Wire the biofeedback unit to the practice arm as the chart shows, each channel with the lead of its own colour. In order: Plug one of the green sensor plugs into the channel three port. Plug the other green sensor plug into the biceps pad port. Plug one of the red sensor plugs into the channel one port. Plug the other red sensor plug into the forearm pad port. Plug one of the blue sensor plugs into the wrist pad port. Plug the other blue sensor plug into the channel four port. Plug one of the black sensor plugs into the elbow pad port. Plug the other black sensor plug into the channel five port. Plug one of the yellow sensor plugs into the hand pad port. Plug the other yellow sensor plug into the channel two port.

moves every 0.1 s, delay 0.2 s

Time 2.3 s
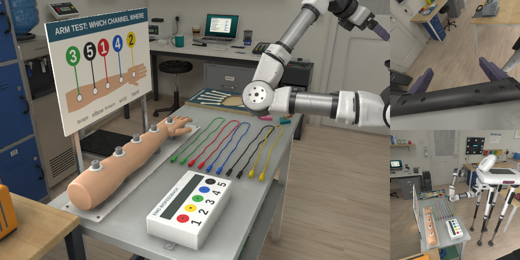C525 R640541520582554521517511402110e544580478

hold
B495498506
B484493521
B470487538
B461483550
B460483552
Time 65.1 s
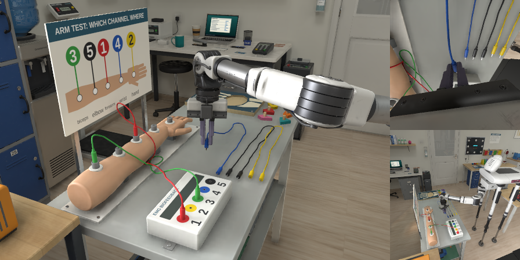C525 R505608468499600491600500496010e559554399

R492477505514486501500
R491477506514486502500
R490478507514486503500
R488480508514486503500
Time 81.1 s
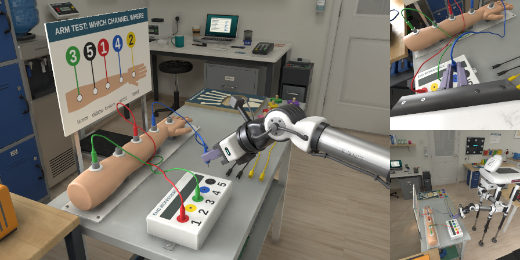C525 R504602427432557546557501582010e616577344

R498515496505490509500
R498515497503493506500
R499515498
R499511499
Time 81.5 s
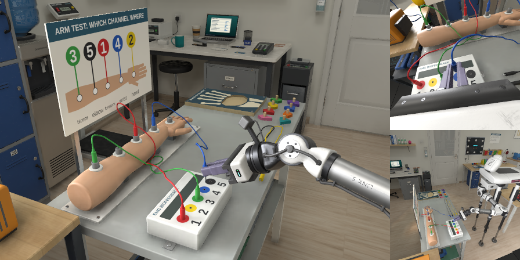C525 R503609424419543539543500590010e621596345

hold
hold
hold
R501501500500500501500
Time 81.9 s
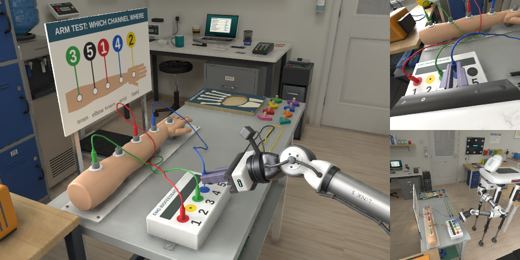C525 R503612424417542538542500591010e621599346

R501503500
R500505500501500501500
R500507500
R500511500
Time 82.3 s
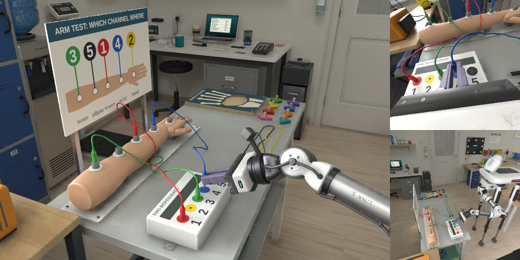C525 R503613424417541538542500591010e622600346

R500513500
R500515500e502507501
R500517500e501505501
R500517500
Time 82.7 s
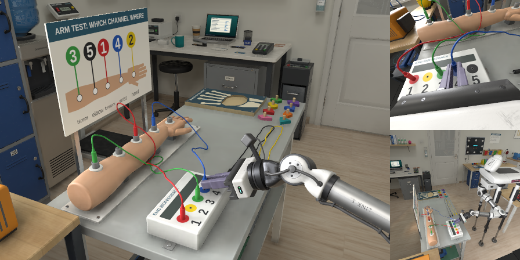C525 R503617424416539538542500591010e624604347

hold
R500508500
R500501500
R500499500
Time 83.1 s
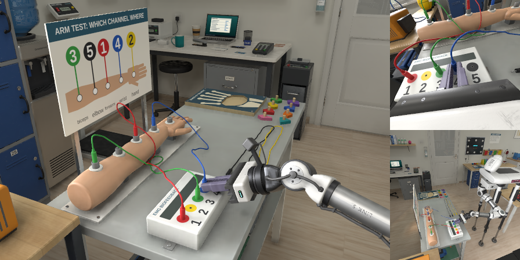C525 R503618424416538539542500591011e624606347

R500497500
hold
hold
R500496500500500501511
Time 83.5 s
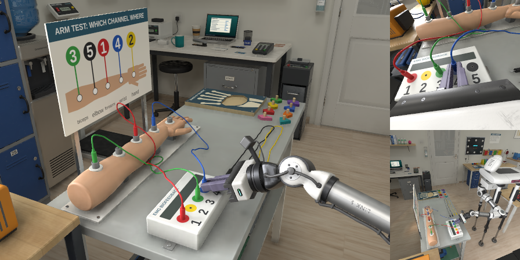C525 R503618424417541538542500591011e623603346

hold
hold
hold
Re502508502
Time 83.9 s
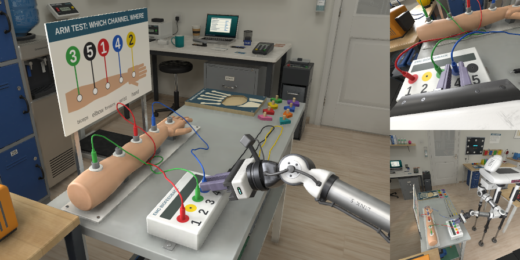C525 R503617424417541538542500591022e623602346

Re503522507
Re503533512
Re503537515
R500501500e502536518
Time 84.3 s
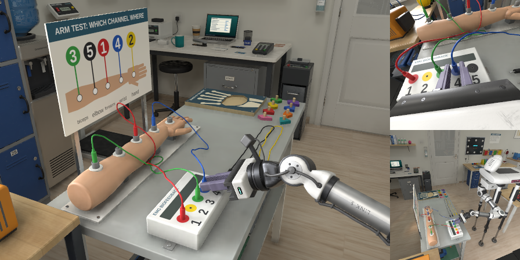C525 R503617424417541538542500591022e623610349

Re501535520
Re500535522
Re499534523
Re499533525
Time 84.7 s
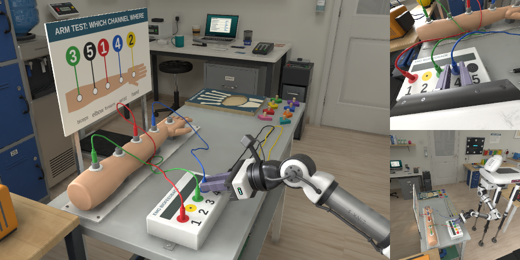C525 R503617424417541538542500591022e624624357

R506496498e503522518
R516489495500500499500e509507504
R519485493498504496500e506487488
R516485495496509493500e497471477
